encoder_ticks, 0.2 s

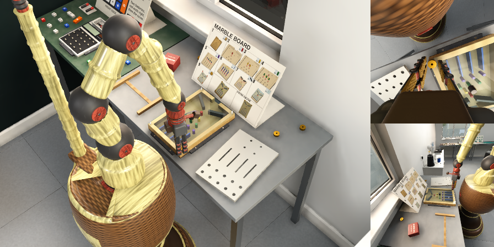R joints 3 -13 45 132 -1 16 -160, 294 -14 67, 1 0 -100, 38 92 0, 33. Torso joints 164. Camera -386 -840 1499, 42 48 -77, 71 -70 -5
2083,1906,2557,3546,2042,2226,226,33,164

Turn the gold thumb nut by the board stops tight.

2083,1907,2556,3545,2042,2226,158,33,164
